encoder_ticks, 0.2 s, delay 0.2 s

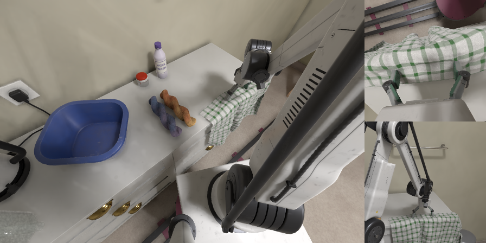R joints 24 22 147 0 90 -47, 484 -200 821, 0 0 -100, -39 92 0, 126. Torso joints 225. Camera 46 186 1386, 51 -11 -86, -21 -98 0
2319,2300,3717,2048,3071,1515,126,225

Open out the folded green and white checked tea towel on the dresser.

2294,2325,3703,2049,3071,1537,126,225
